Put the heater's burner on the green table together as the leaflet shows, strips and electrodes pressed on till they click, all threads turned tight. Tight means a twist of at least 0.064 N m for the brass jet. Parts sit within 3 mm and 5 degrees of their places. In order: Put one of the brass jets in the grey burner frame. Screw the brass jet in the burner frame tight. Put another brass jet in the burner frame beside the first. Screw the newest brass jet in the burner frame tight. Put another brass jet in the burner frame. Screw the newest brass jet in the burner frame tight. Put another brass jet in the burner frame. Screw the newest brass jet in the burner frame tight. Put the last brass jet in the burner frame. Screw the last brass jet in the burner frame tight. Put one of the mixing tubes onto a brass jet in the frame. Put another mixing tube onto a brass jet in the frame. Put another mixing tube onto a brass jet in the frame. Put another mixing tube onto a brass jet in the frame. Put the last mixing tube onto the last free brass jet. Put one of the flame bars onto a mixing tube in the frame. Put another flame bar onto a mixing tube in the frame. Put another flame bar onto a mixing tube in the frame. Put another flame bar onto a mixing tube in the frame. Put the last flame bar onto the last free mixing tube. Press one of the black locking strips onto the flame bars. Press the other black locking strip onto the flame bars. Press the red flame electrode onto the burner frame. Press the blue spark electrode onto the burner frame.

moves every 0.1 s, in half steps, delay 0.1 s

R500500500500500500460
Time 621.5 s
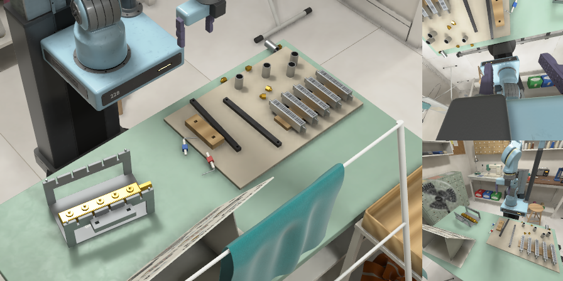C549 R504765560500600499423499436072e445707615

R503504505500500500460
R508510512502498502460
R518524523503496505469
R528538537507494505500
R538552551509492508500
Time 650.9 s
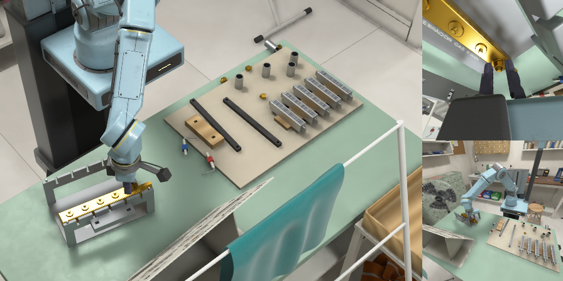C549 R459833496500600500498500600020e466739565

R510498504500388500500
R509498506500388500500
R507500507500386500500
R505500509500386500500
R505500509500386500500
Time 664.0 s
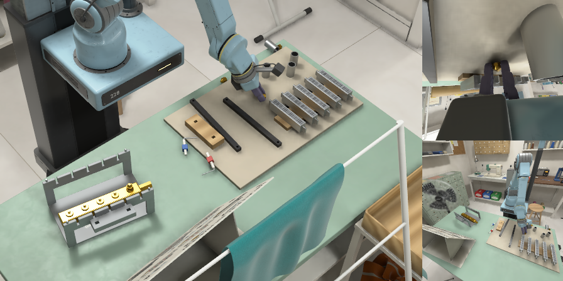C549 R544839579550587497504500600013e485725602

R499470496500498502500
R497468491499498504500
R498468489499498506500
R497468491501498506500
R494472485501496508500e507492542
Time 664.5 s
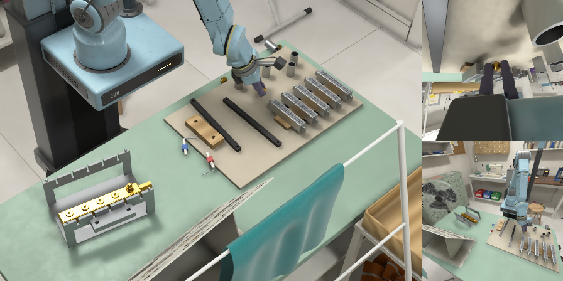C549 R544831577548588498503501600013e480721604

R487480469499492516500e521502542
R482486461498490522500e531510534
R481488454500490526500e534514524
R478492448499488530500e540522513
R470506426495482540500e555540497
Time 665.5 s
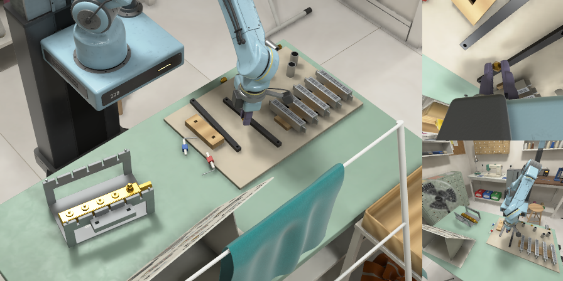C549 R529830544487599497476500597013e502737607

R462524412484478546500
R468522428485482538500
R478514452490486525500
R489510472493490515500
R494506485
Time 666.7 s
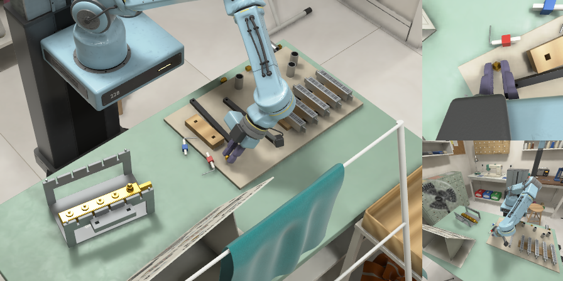C549 R519835521451584477457499590013e515757600

R498510500
R498512500
R500510500
hold
R500502500500500500510
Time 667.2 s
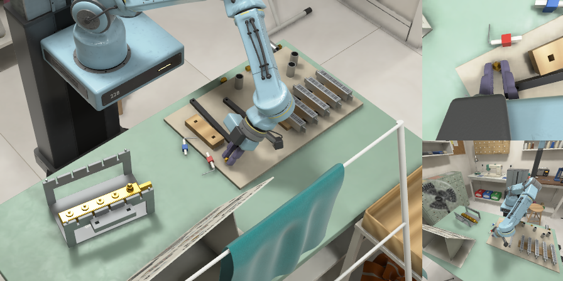C549 R519838521451584477457499590013e515758600

R500502500500500500508
hold
hold
hold
hold
R502498498501496496500
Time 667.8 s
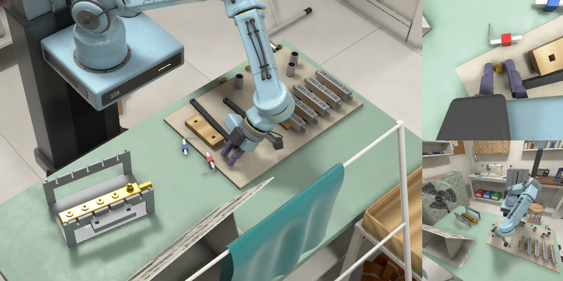C549 R519838521450584477457499590022e515758600

R505498497504490490500
R504500499511478482500
R504502503519464471500
R503502505526454464500
R507504505533450463500
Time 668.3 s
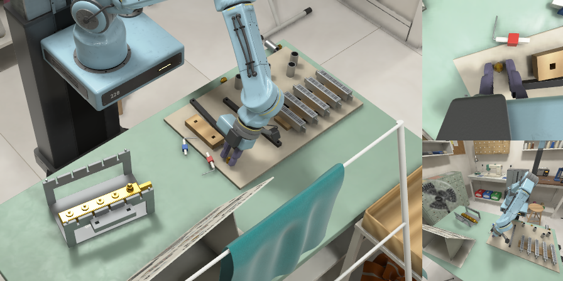C549 R520838522471593478439499579022e509750597

R507504505534452469500
R505502505531458475500
R504500503523472484500
R502500500514484490500
R499502504507492495500
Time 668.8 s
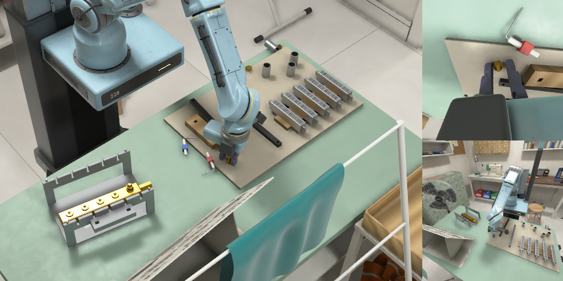C549 R521839522498600498414500551022e490740582

R495500503502498498478
hold
hold
hold
hold
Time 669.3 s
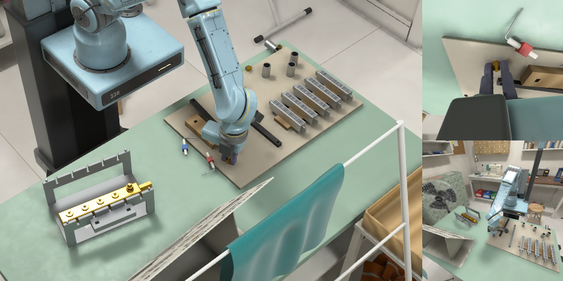C549 R521839523500600499413500550012e489740580

hold
hold
hold
R500490500500498500500
R494478499500494500500
R477468492500474500500
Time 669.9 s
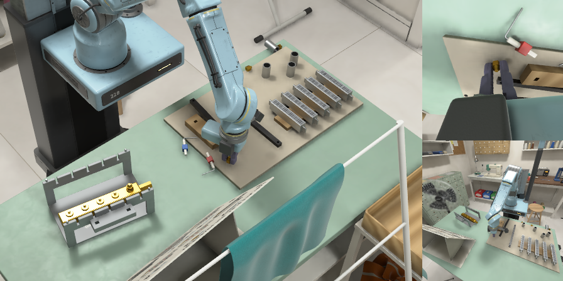C549 R521837523500600499413500549012e488740580

R458466483502450500500
R442474474502428500500
R430484470500412500500
R422490469500406500500
R420490468500404500500
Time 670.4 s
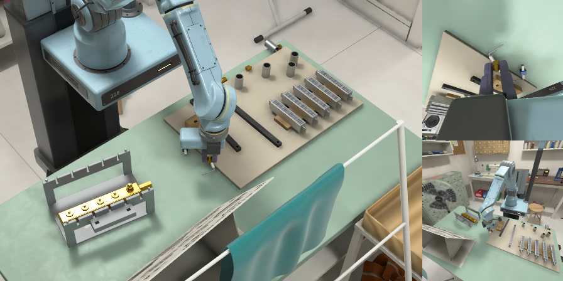C549 R506831517500600500401500489012e476734576

R424490469500406500500
R422490469500404500500
R422488467500404500500
R426488467500408500500
R428490470500410500500
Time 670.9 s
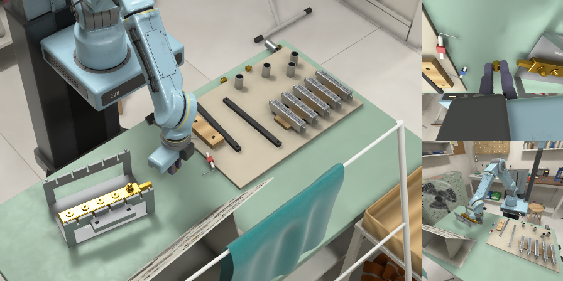C549 R485828509499600500447500415012e456731568

R426490471500410500500
R426490469500410498500
R426490469500408498500
R426492469500410500500
R430490472500412500500
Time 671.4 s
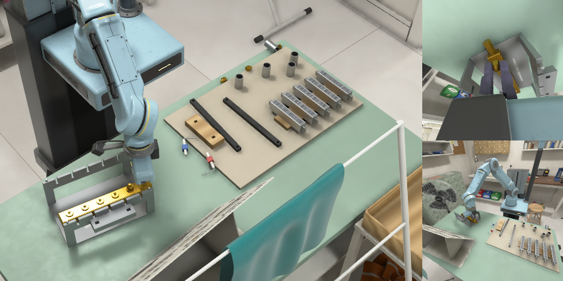C549 R464825501499600500530500405012e438731564

R438498473500420500500
R445512477500430500500
R460522483500450500500
R479526492500474500500
R494520499
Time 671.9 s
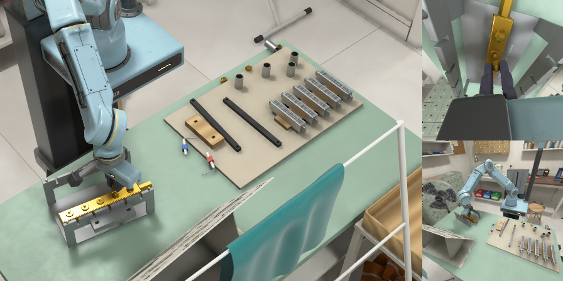C549 R450828495499600500580500440012e425735560

R500510500
R500502500
hold
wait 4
R502504500
R502510500
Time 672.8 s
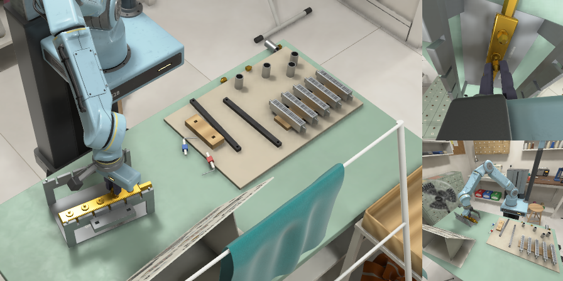C549 R450830495499600500581501441012e424736559

R502512502
R502512502
R502510500
R500508500
hold
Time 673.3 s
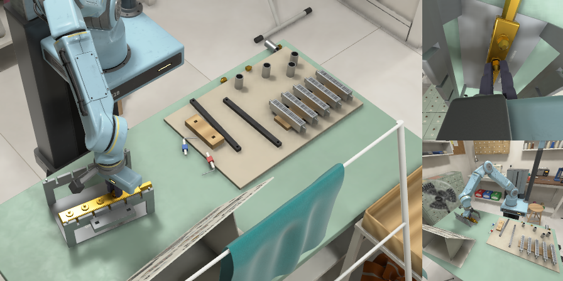C549 R450833495499600500581501441012e424737558

hold
hold
R500502500500516500500
R502502500500538500500
R504502501500568500500
R504502501500594500500
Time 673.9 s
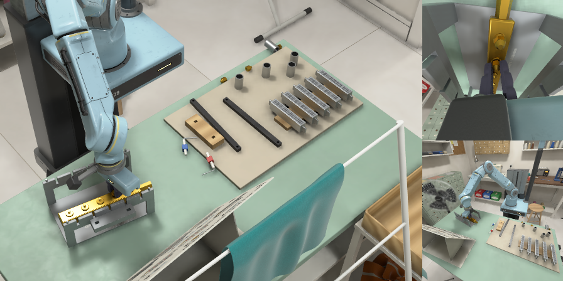C549 R450833495499600500567500426012e426737558

R504502501500606500500
R504502499500612500500
R504502499500616500500
R505502497500614502500
R503502496500614502500
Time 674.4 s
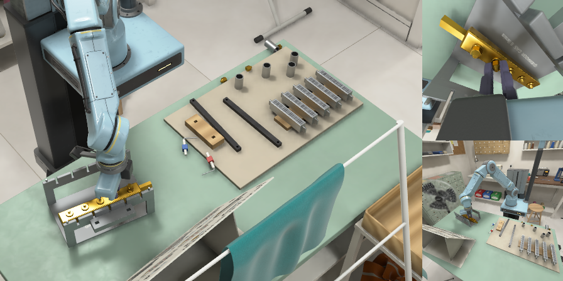C549 R452833496500600500471500404012e435735560

R503502496500612500500
R501502496502614500500
R499502496502612500500
R499502496502614500500
R497502495502614502500
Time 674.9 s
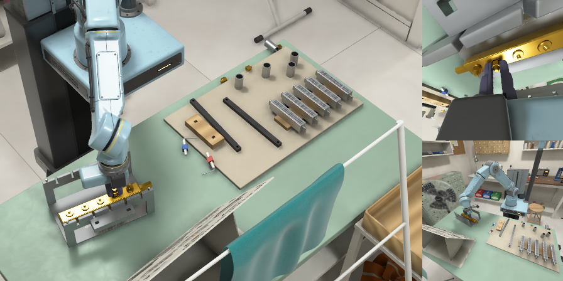C549 R453833494500600499402500481012e446735561

R497502495502612502500
R494502497500614500500
R494502497500614500500
R494502499502612500500
R492502499502614500500
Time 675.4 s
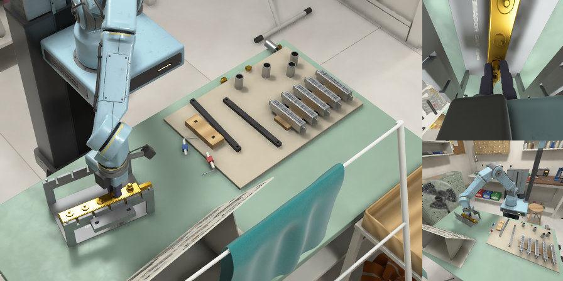C549 R452833493500600499436500577012e457738562

R492502501502614500500
R494502501500614500500
R493502503500614500500
R493502503500612500500
R495502505500614500500
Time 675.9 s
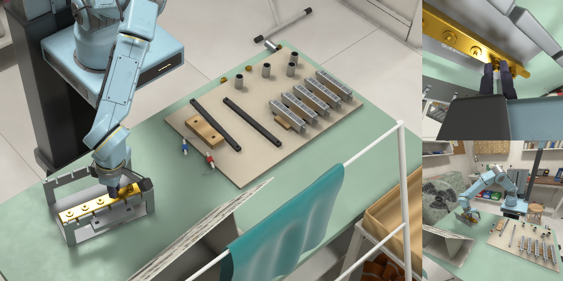C549 R451833493500600500539500592012e468742562

R495502505500612500500
R497502506500612500500
R497502506500612500500
R499502506500612500500
R499502504500608500500
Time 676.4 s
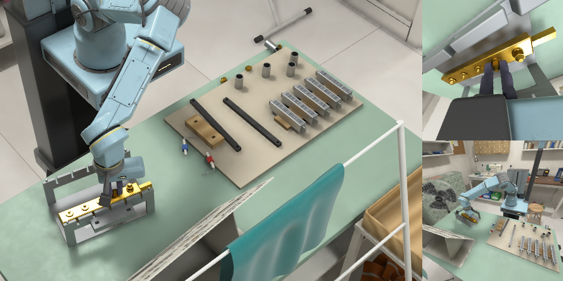C549 R450833494500600500599500510012e481750563

R499502504500604500500
R500502502500578500500
R500502500500550500510
R500502500500526500508
hold
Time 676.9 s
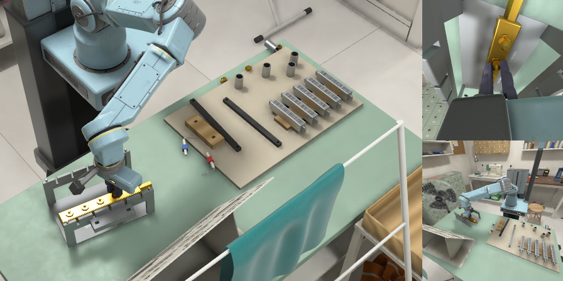C549 R450833495500600500581500441016e489759563

R500500500
R500500500500496500500
R496502501500482500500
R492502501500462500500
R492500499500432500500
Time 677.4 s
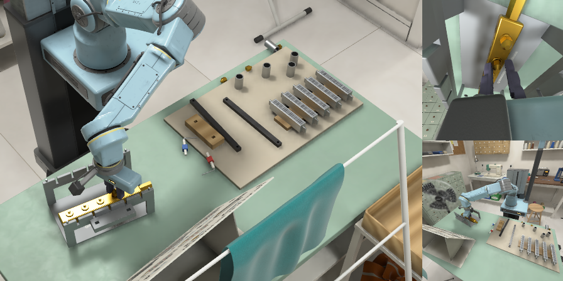C549 R450833495500600500585500448020e489759563

R495500493500406500500
R499500492500394500500
R500500490500388500500
R504498490500386500500
R506498491500388500500
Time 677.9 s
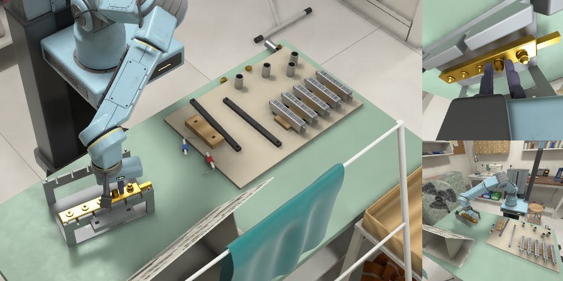C549 R449833493500600500593500537020e479750562

R507500493500388500500
R507500495500388500500
R509500495500388500500
R511500498500386500500
R510500502500388500500
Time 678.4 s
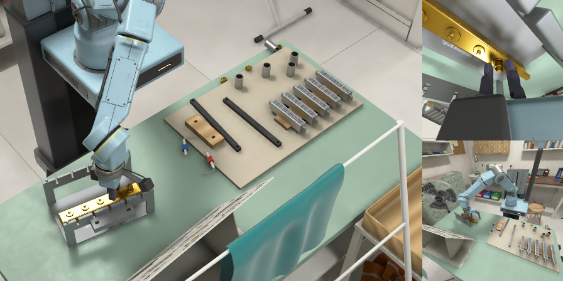C549 R451833492500600500511500599020e467743561

R510498504502386500500
R508500503502386500500
R507500505500386500500
R507500509500388500500
R505500509500388500500
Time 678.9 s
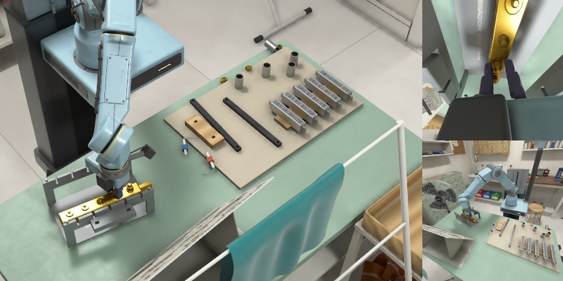C549 R453833493500600500417500556020e457738561

R503500509500388500500
R500500510500388500500
R498500510500388500500
R496500510500388500500
R494500509500386500500
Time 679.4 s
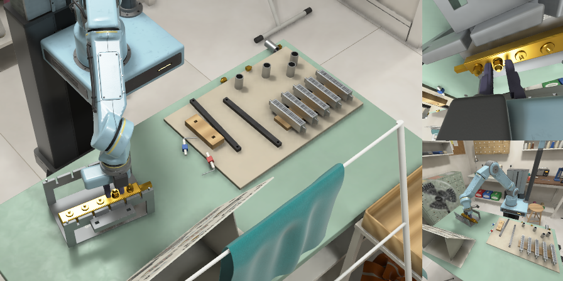C549 R453833495499600500411499454020e446735561

R493500507500388500500
R491500503500386500500
R491500503500388500500
R491500503500388500500
R490500500500386500500
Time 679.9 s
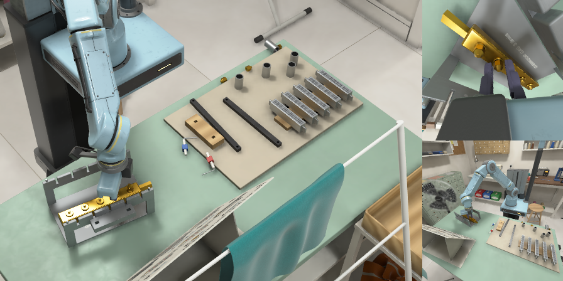C549 R451833497499600499498499400020e435735560

R490502496500390500500
R493502495502400500500
R495500495500424500500
R496500497500448498500
R501500496500474498500
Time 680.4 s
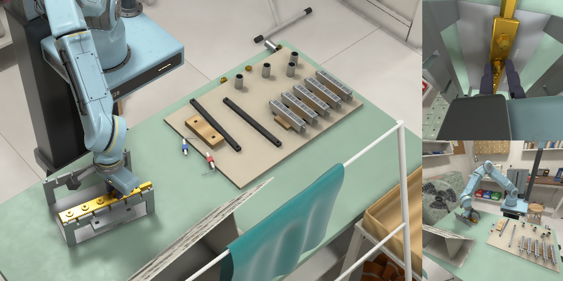C549 R449833496499600499577500436020e425737558

R505500495500494500480
R505500497
hold
hold
hold
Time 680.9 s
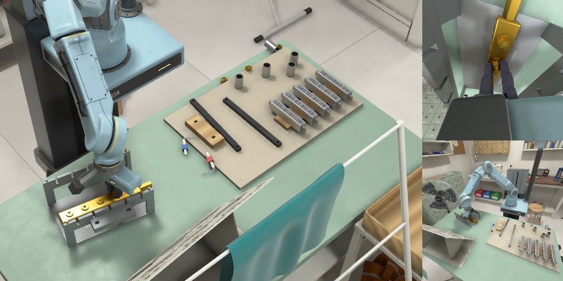C549 R450833495499600499581500441012e424738557

hold
hold
hold
R500500502500516500500
R502500502500538500500
R502500502500568500500
